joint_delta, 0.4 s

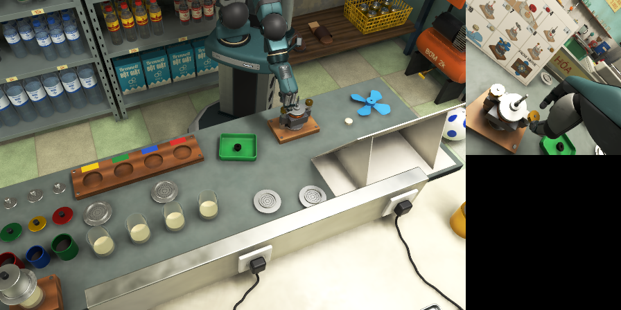R joints -42 5 116 23 0, 424 345 932, 0 -1 -100, 74 67 -1, 17, tips 15 24 124, 15 69 125, 7 43 74. Torso joints 471. Base. Camera 1287 560 1784, -56 -26 -79, -42 91 0

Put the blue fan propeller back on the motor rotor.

R500494495509501501t500500500i500501500m500500500 B500500500
